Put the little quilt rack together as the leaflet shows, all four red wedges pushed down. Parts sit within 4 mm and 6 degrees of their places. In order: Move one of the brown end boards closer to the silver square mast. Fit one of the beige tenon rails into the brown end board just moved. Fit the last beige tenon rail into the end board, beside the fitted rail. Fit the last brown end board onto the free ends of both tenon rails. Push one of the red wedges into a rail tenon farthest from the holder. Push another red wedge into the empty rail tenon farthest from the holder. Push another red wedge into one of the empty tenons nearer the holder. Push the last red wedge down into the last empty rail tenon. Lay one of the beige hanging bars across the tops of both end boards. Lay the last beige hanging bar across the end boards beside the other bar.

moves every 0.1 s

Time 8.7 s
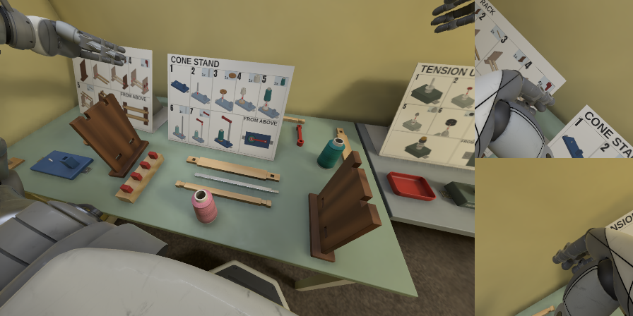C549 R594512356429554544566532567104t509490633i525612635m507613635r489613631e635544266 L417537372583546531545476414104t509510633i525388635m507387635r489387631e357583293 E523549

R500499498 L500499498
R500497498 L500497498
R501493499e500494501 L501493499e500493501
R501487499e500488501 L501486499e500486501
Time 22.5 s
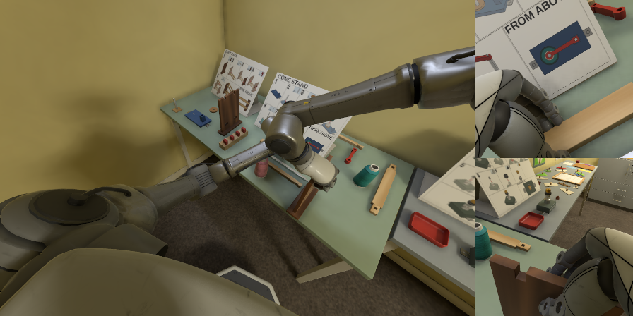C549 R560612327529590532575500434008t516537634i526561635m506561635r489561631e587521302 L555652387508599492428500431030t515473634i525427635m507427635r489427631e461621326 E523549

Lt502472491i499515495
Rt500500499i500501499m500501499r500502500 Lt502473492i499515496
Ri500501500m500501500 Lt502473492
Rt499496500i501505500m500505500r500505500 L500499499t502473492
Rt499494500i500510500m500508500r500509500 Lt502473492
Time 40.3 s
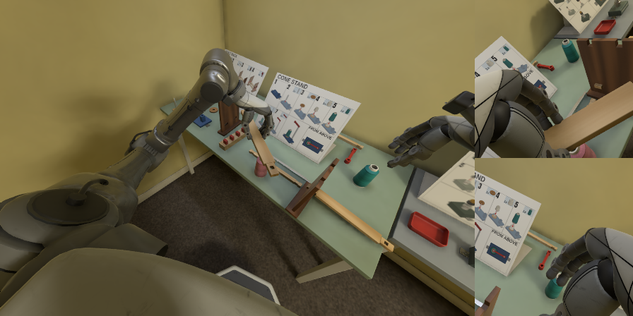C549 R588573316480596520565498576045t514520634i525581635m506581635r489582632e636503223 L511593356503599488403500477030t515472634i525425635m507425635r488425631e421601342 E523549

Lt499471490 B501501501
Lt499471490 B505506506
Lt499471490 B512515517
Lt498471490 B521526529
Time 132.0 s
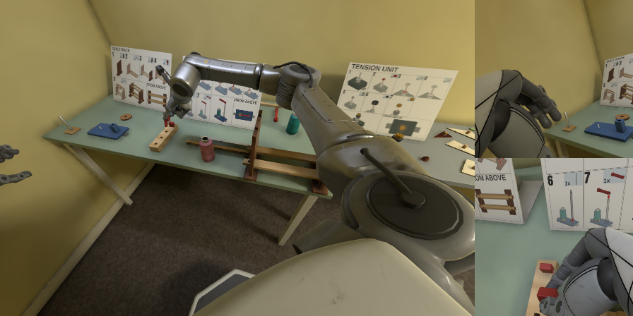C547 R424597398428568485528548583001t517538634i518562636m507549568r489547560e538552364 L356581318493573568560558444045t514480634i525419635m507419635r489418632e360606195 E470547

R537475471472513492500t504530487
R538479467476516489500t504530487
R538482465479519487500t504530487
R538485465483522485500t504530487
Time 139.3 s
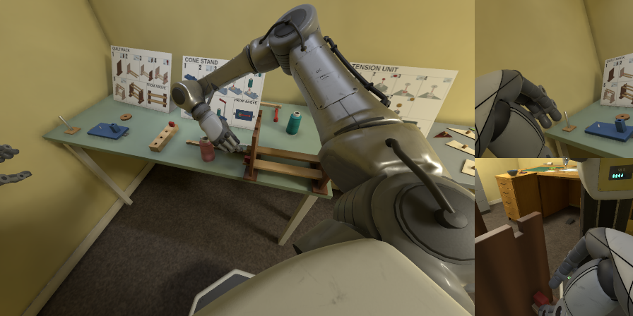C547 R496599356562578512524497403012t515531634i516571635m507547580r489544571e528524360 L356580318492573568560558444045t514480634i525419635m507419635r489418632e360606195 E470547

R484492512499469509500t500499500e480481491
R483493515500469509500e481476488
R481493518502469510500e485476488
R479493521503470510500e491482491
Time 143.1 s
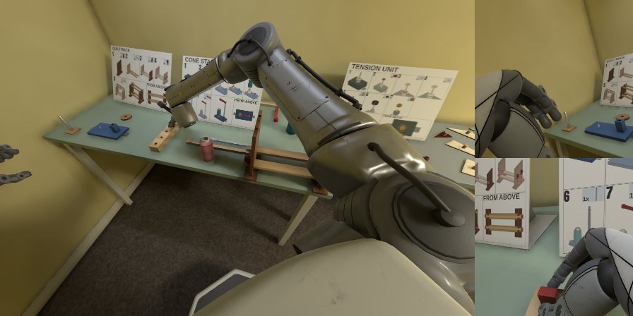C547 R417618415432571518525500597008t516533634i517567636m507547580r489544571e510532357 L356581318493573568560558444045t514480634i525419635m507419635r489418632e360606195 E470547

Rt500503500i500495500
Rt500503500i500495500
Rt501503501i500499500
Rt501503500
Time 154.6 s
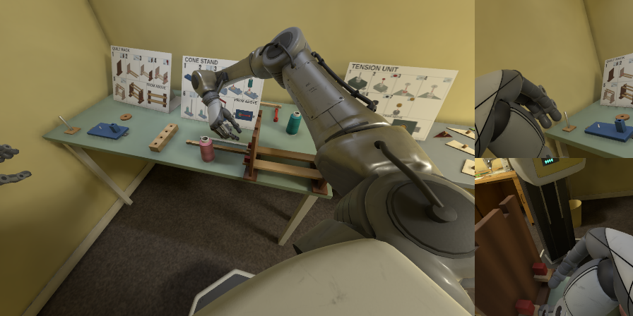C547 R495601374571570487474509404012t515531634i517571636m507547580r489544571e527535362 L356580318492573568560558444045t514480634i525419635m507419635r489418632e360606195 E470547

R501489499e497491500 L501488499e500489502
R501481499e497485500 L501480499e500482502
R501476499e497481500 L501475499e499477503
R501473499e498478500 L501472499e498475504
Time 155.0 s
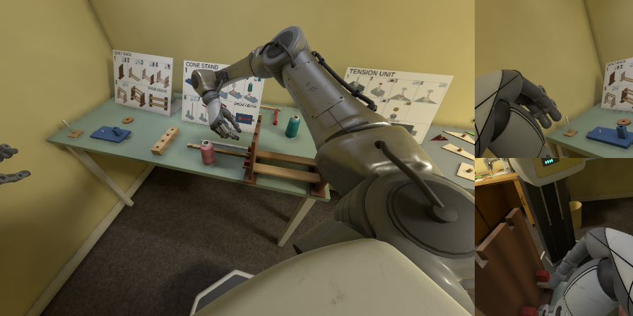C547 R495601374571570487474509404012t515531634i517571636m507547580r489544571e527533362 L356580317492573568560558444045t514480634i525419635m507419635r489418632e360604195 E470547

R501474499e498479500 L501473500e498476503
R501476499e497480500 L501476500e499478502
R502479499e497482500 L501479500e500480502
R501480499e497483500 L501480499e501481501
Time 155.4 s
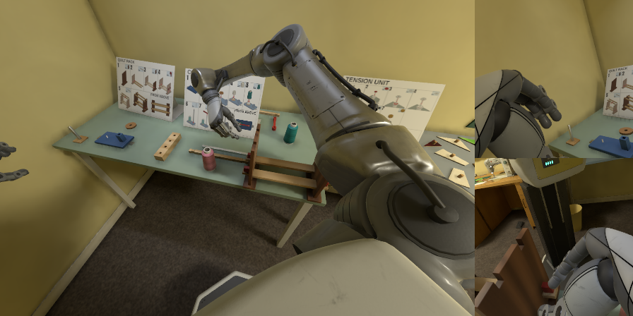C547 R495600374571570487474509404012t515531634i517571636m507547580r489544571e527534362 L356579318492573568560558444045t514480634i525419635m507419635r489418632e359604196 E470547

R501479499e497483500 L501479499e501480501
R501478499e497481500 L501477499e500479502
R502479499e497482500 L501478499e500480502
R501480499e497483500 L501480499e501481502
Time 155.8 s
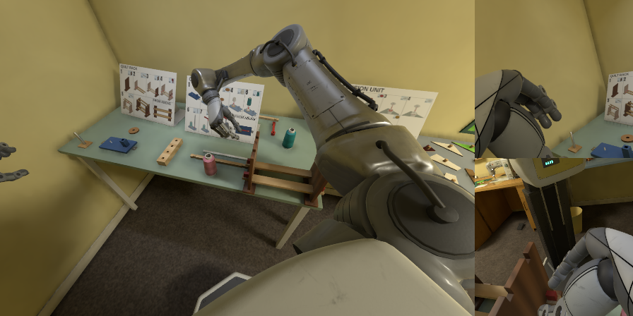C547 R495600374571570487474509404012t515531634i517571636m507547580r489544571e527534362 L356579317492573568560558444045t514480634i525419635m507419635r489418632e359605196 E470547

R501484500e496486501 L501484500e503483500
R501491500e497493500 L501491500
hold
R501500499
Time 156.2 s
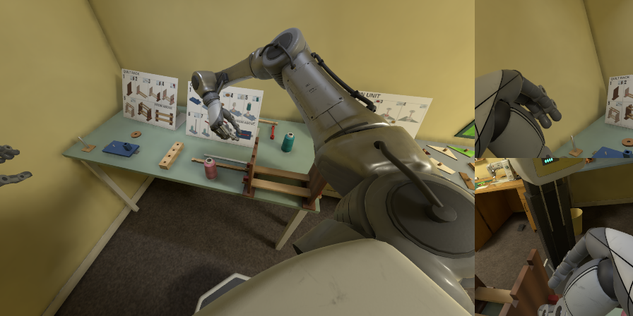C547 R495602374571570487474509404012t515531634i517571636m507547580r489544571e527535362 L356581318493573568560558444045t514480634i525419635m507419635r489418632e360606195 E470547

hold
hold
hold
B503500499
B510501495
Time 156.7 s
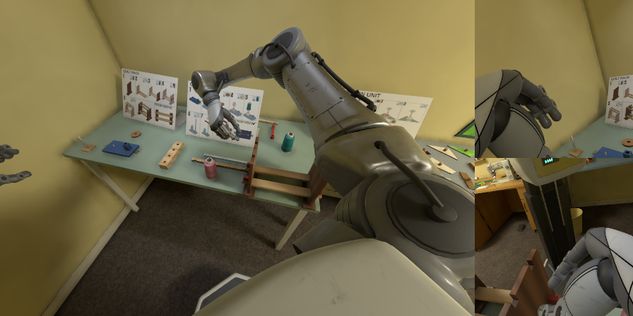C547 R495602374571570487474509404012t515531634i517571636m507547580r489544571e527535362 L356580318492573568560558444045t514480634i525419635m507419635r489418632e360606196 E470547

B519503491
L500501502 B528504487
B536505483
B543505479
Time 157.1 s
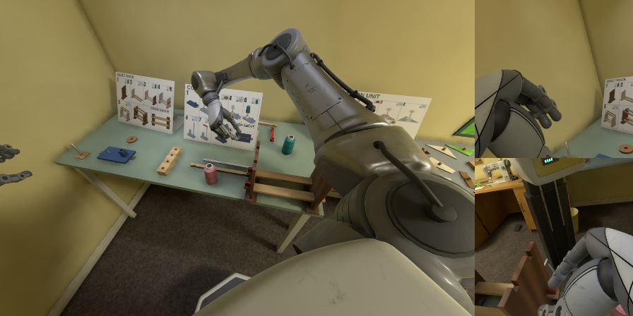C547 R494602375571570488474509404012t515531634i517571636m507547580r489544571e526536363 L356581318492573568560558445045t514480634i525419635m507419635r489418632e360606196 E470547

B548506477
B551506476
B553506475
B554506474
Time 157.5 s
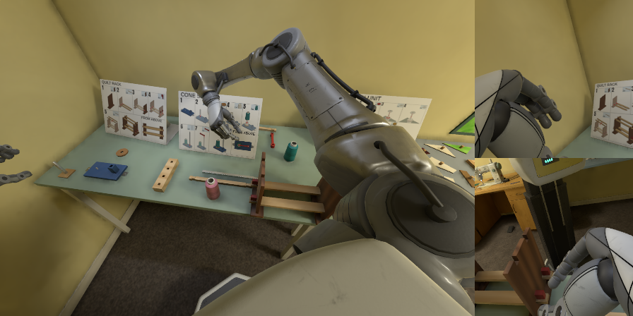C547 R495602374571570487474509404012t515531634i517571636m507547580r489544571e527535362 L356581318493573568560558444045t514480634i525419635m507419635r489418632e360606195 E470547

B552506475
B548506477
B544505479
B538504481
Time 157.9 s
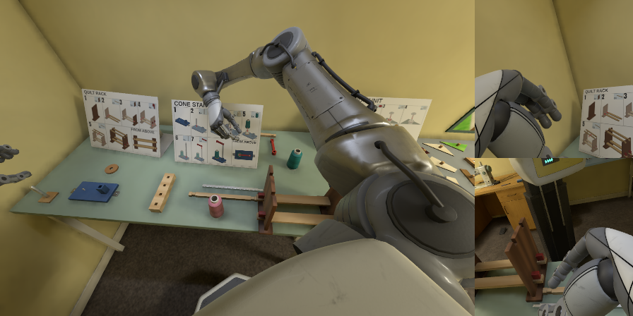C547 R495602374571570487474508404012t515531634i517571636m507547580r489544571e528535363 L357581317493573568560558444045t514480634i525419635m507419635r489418632e359606197 E470547

B531504485
B522503490
B513502494
hold
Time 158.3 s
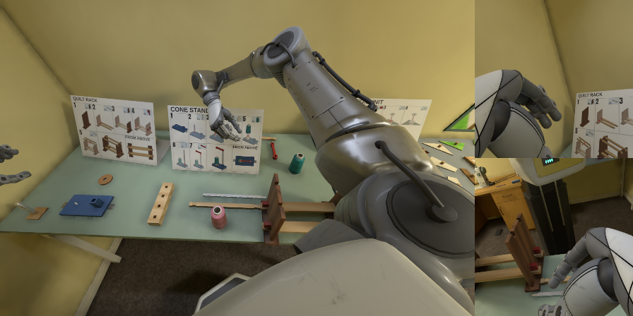C547 R495602374571570487474508404012t515531634i517571636m507547580r489544571e528535361 L357581317493573568560558444045t514480634i525419635m507419635r489418632e361606194 E470547

hold
hold
hold
hold
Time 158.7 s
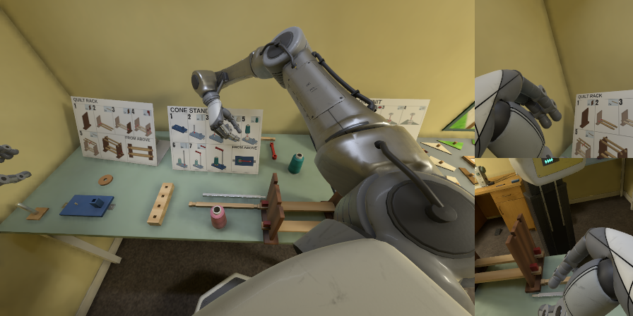C547 R495601374570570488474509404012t515531634i517571636m507547580r489544571e527535363 L356580318492573568560558445045t514480634i525419635m507419635r489418632e360606195 E470547

R514491511501496505500t499497500i499502499
R530480521503492510500t499496500i499503499
R542472521503488515500
R546471516502485518500i500502500
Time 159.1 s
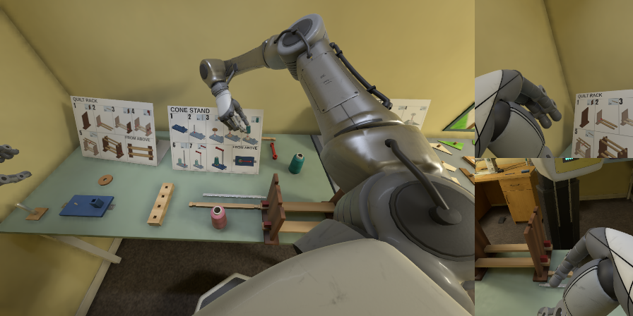C547 R505595381562579496483509402017t515527634i516573635m507547580r489544571e538528361 L357581317493573568560558444045t514480634i525419635m507419635r489418632e360606195 E470547

R547470508499482521500
R546472500497480523500
R542477494495479524500
R538483492493479524500
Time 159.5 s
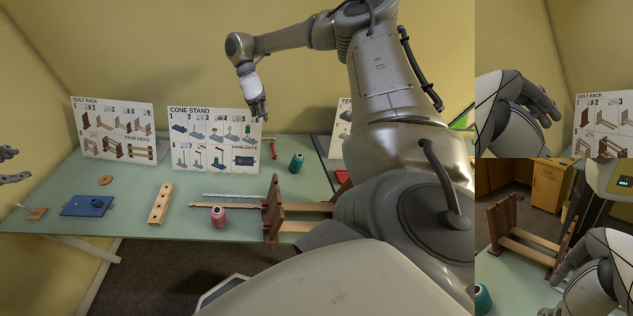C547 R522585383532595507509504401018t515527634i516574635m507547580r489544571e564518356 L356580318493573568560558444045t514480634i525419635m507419635r489418632e360606195 E470547

R534492493492479524500e545498484
R532500496491480524500e539503485
R529511503492481525500
R528522511494482526500
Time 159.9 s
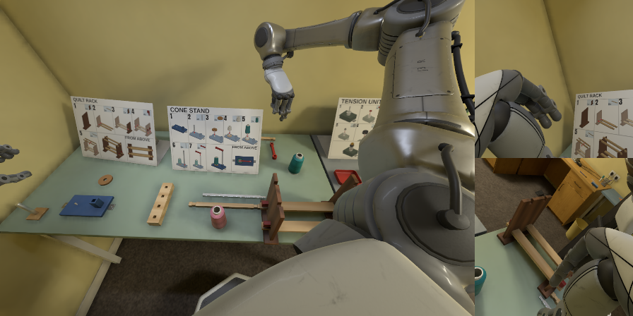C547 R533585382495600500537502407018t515527634i516574635m507547580r489544571e583519349 L356580318493573568560558444045t514480634i525419635m507419635r489418632e360606195 E470547

R526533519498483524500
R523540525502484522500
R519543528507484519500
R516543530511483516500
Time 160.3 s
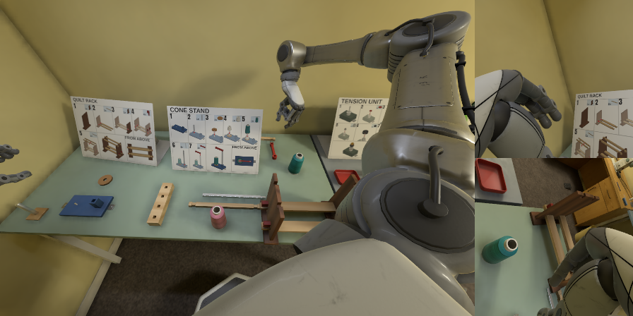C547 R541599390466594495554515417018t515527634i516574635m507547580r489544571e590528347 L356580318492573568560558444045t514480634i525419635m507419635r489418632e360606195 E470547

R512542531514482512500 L500499498
R510542532516480510500e498515505
R507541532518477508500e497514505
R504540532519475507500e497514504
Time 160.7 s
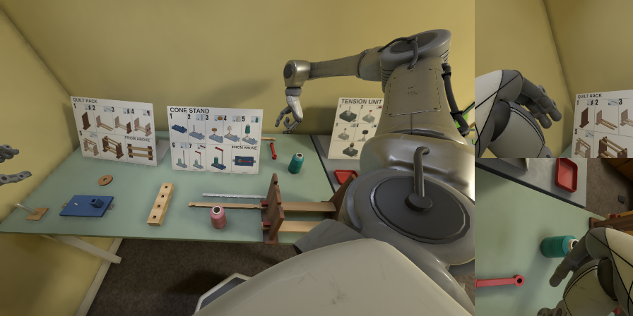C547 R546619406449586501571543444018t515527634i516574635m507547580r489544571e591534349 L356580318492573568560558444045t514480634i525419635m507419635r489418632e360606195 E470547

R501536530520474505500
R497532528520473504500
R493528525519473503500
R491525523519473501500
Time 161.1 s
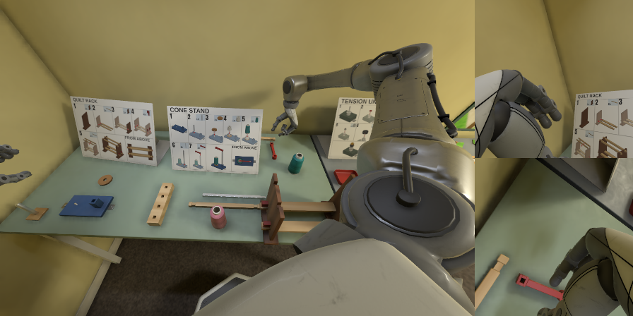C547 R545633418443582501581557488018t515527634i516574635m507547580r489544571e590540350 L356580318492573568560558444045t514480634i525419635m507419635r489418632e360606195 E470547

R488521521519472500500
R485518519518472500500
R483516517518472499500
R481515515518472498500
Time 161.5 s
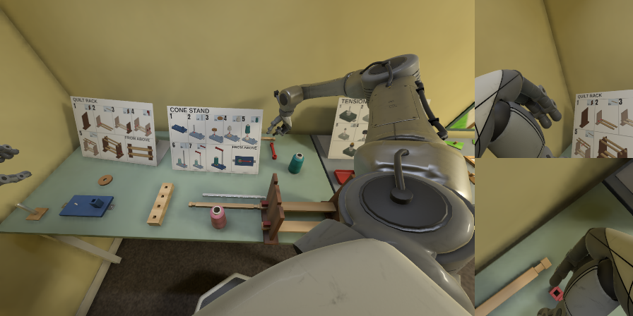C547 R540642427443582498576554535018t515527634i516574635m507547580r489544571e588546352 L356580318492573568560558444045t514480634i525419635m507419635r489418632e360606195 E470547

R479512513518472498500
R478510512518472497500
R477508511518472497500e491509505
R475507509518473496500
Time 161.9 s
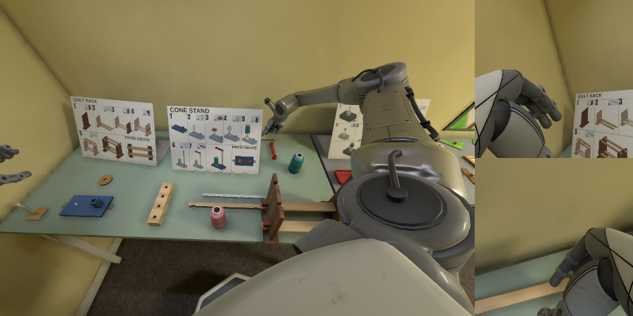C547 R532647432448585496555537575018t515527634i516574635m507547580r489544571e586550353 L356580318492573568560558444045t514480634i525419635m507419635r489418632e360606195 E470547

R474505508519473496500
R473504506519473495500
R472503505519474495500
R474502503518476495500
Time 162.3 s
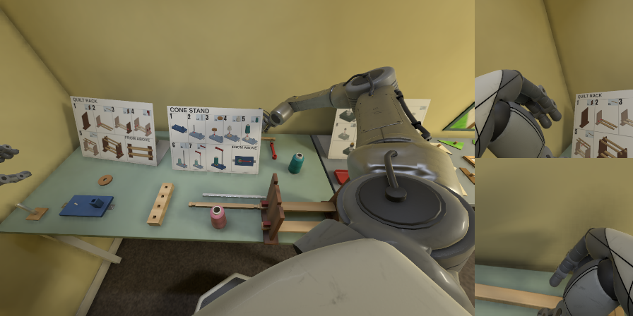C547 R522650436456590500523511597018t515527634i516574635m507547580r489544571e583553355 L356580318492573568560558444045t514480634i525419635m507419635r489418632e360606195 E470547

R483501501512485497500
R493499499505494499500
hold
hold
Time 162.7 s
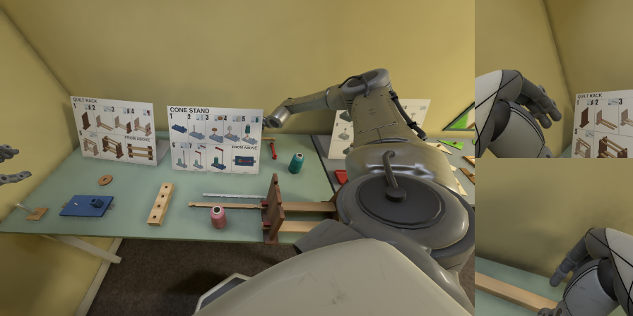C547 R518650437458591504509500600018t515527634i516574635m507547580r489544571e582554355 L356580318492573568560558444045t514480634i525419635m507419635r489418632e360606195 E470547

hold
hold
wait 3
R500506498
R500513498t500502500
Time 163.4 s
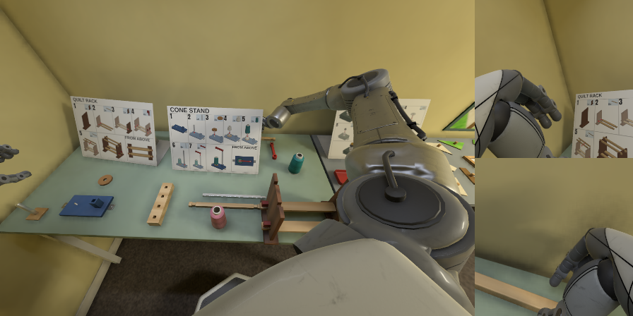C547 R518651437458591504509500600018t515527634i516574635m507547580r489544571e582555355 L356580318492573568560558444045t514480634i525419635m507419635r489418632e360606195 E470547

R500516498t501505500i500497500
R499513499
R500508499t501504500i500497500
Rt501503500i500497500
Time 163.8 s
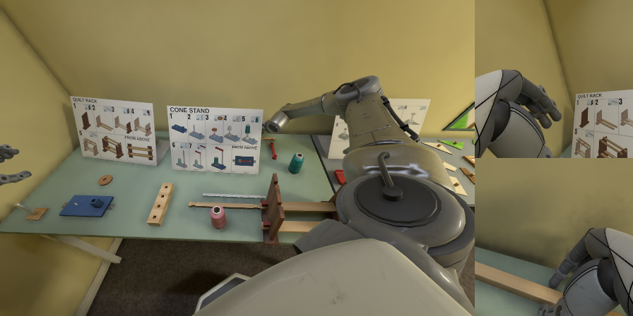C547 R518657437458591504509500600012t515531634i517572635m507547580r489544571e580559356 L356580318492573568560558444045t514480634i525419635m507419635r489418632e360606195 E470547

Rt501503500i500497500
Rt501503500i500496500
Rt501503500i500496500
Rt500503500i500496500
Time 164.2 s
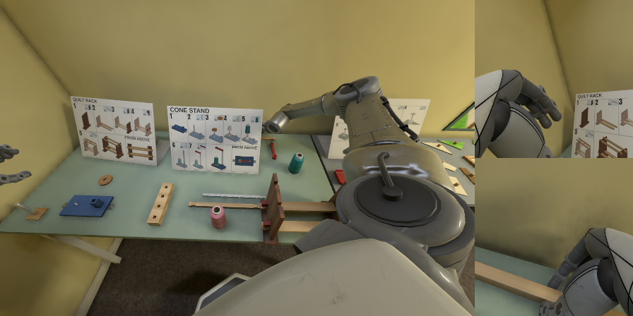C547 R518657437458591504509500600006t516535634i517567635m507547580r489544571e580559356 L356580318492573568560558444045t514480634i525419635m507419635r489418632e360606195 E470547

Rt500499500i499500500
Rt501511497i502489497m500500499r500500499
Rt502523491i504478491m500500496r500500497
Rt504531486i506471486
Rt503530487m500500497r500500497
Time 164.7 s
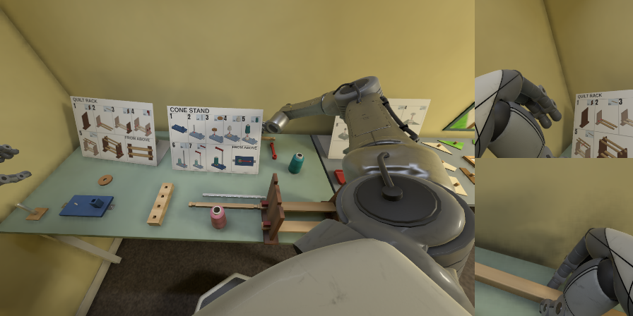C547 R518657437458591504509500600003t516537633i517565635m507548577r489544568e580559356 L356580318492573568560558444045t514480634i525419635m507419635r489418632e360606195 E470547

Rt503530487i506471487m500500497r500500497
Rt503529487m500500497r500500497
Rt503530487m500500497r500500497
Rt503529487m500500497r500501497
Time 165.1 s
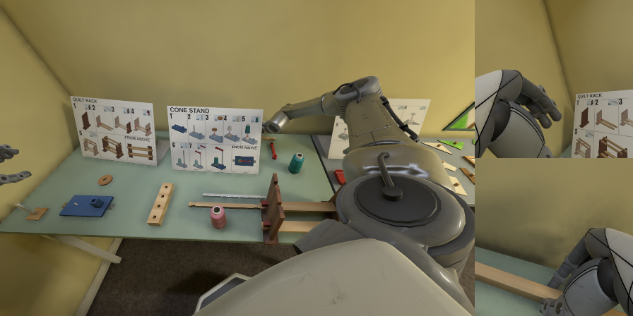C547 R518657437458591504509500600003t517538633i517565635m507548573r489544565e580559356 L356580318492573568560558444045t514480634i525419635m507419635r489418632e360606195 E470547

R500497498t503529487m500500497r500501497
R505489498t503529487m500500497r500501497
R511480498t503529487m500500497
R519477497t503529487r500501499
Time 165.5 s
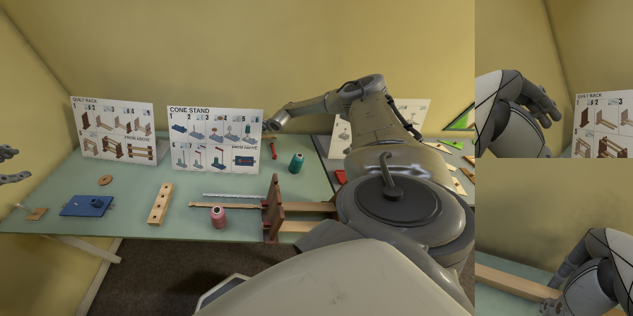C547 R521653437458591504510500600003t517538633i517566635m507548569r489545561e583556355 L356580318492573568560558444045t514480634i525419635m507419635r489418632e360606195 E470547

R525481496t503529487m500501498
R529484496t503529487
R530483497t503529487
R529477495t503529487
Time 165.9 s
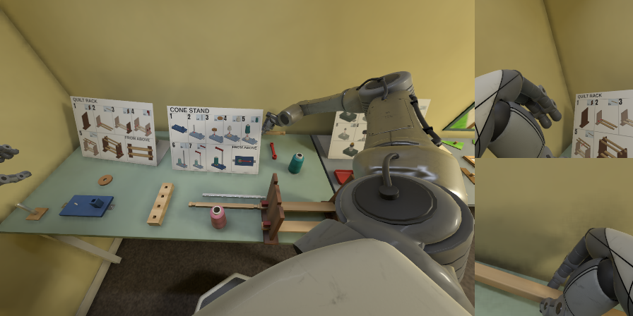C547 R531647436459591504510500600003t517538633i517566635m507549568r489546561e593554349 L356580318492573568560558444045t514480634i525419635m507419635r489418632e360606195 E470547

R528468492501501501500t503529487i506470486
R521456489502501501500t503529487
R512447487503501501500t503529487r499501499
R504444486503502501500t503529487
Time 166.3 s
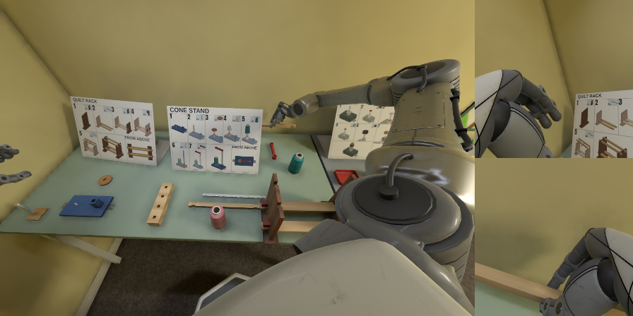C547 R541629433457590507511497599003t517538633i517565635m507549568r489546561e603543341 L356580318492573568559558444045t514480634i525419635m507419635r489418632e359606195 E470547

R499443486502502501500t503529487e512467483
R495442487502501501500t503529487
R493443487502501500500t503529487
R490444487502501500500t503529487
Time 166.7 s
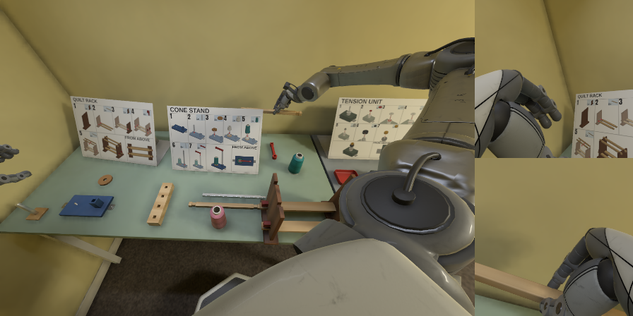C547 R541609429457589511513494599003t517538633i517565635m507549568r488547560e609531333 L356580318492573568560558444045t514480634i525419635m507419635r489418632e360606195 E470547

R487443488502500501500t503529488
R485443488t503529488
R483445489501500500500t503529487
R480446488502499500500t503529487
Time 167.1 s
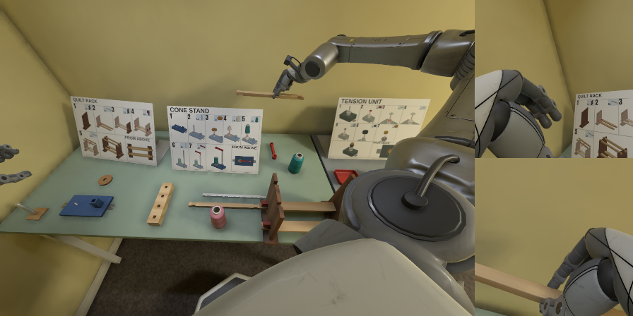C547 R535583424456589514514491599003t517538633i517565635m507549568r488547560e611525328 L356580318492573568560558444045t514480634i525419635m507419635r489418632e359606195 E470547

R477447488t502529487
R473450487500498500500t502529487
R468454485500497500500t502529487
R462465481499496500500t502529487e486491512
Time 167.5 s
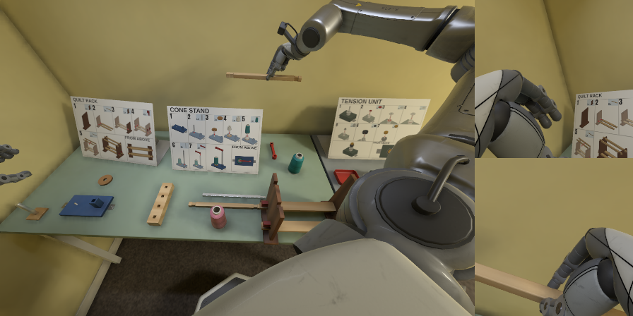C547 R524562419456589514511490599003t517538633i517565635m507549568r488547560e609522329 L356580318492573568560558444045t514480634i525419635m507419635r489418632e359606195 E470547

R457478477498494500500t502529488e482491515
R456498473496492499500t502529488
R459517471495491498500t502529488
R466531471494491499500t502529487
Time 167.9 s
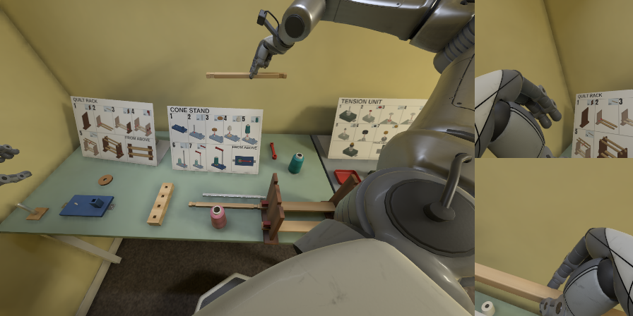C547 R506561408457590505501495600003t516538634i517565635m507549568r488547560e603520335 L356580318492573568560558444045t514480634i525419635m507419635r489418632e360606195 E470547

R472538472494492499500t502529487
R477538473494492499500t502529487
R481535474494491499500t502529487
R485526477494491499500t502529488
